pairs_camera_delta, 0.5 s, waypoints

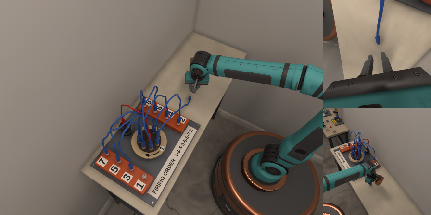R 166 -104 1161, -1 37 93, -100 -6 1, 24. Camera 1014, 2 -54 -84

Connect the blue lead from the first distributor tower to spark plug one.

position x=-14 y=+48 z=+48 rotation rx=+0.3 ry=+2.7 rz=+3.7
